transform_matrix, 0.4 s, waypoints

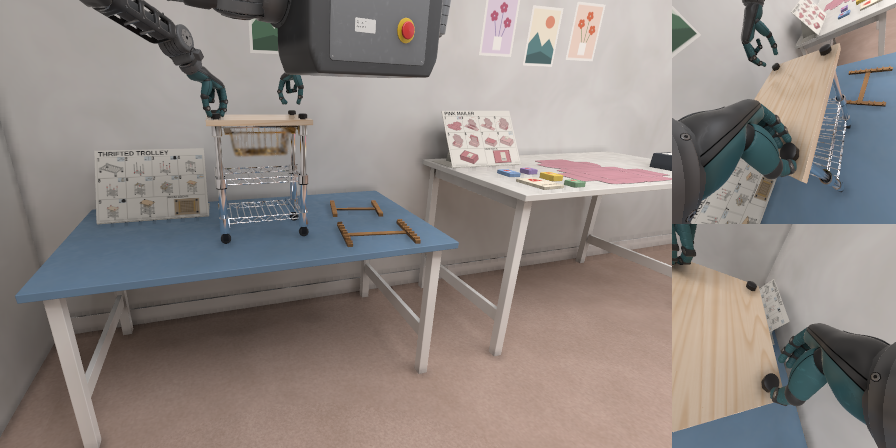R 597 -138 476, 0 -1 -100, 79 61 -1, 41, tips 15 19 124, 24 75 125, 6 75 125, -10 40 66. L 498 179 445, 1 -1 -100, -47 88 -1, 28, tips 15 -24 124, 24 -67 126, 5 -67 125, -10 -44 55. Base. Camera -745 534 529, 78 -52 -34, -54 -84 2
right matrix: -0.609 0.794 -0.002 0.597 0.794 0.608 -0.010 -0.138 -0.007 -0.008 -1.000 0.476; gripper: 0.041; thumb: 0.015 0.019 0.124; index: 0.024 0.075 0.125; middle: 0.006 0.075 0.125; ring: -0.010 0.040 0.066
left matrix: -0.885 -0.466 0.006 0.498 -0.466 0.885 -0.011 0.179 -0.001 -0.012 -1.000 0.445; gripper: 0.028; thumb: 0.015 -0.024 0.124; index: 0.024 -0.067 0.126; middle: 0.005 -0.067 0.125; ring: -0.010 -0.044 0.055
base: 0.000 0.000 0.000

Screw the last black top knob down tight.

right matrix: -0.608 0.794 -0.002 0.597 0.794 0.608 -0.010 -0.138 -0.007 -0.008 -1.000 0.475; thumb: 0.015 0.018 0.124; index: 0.024 0.076 0.126
left matrix: -0.596 -0.803 -0.002 0.496 -0.803 0.596 -0.008 0.179 0.007 -0.003 -1.000 0.443; gripper: 0.036; thumb: 0.015 -0.021 0.124; index: 0.024 -0.073 0.125; middle: 0.006 -0.072 0.125; ring: -0.010 -0.040 0.064
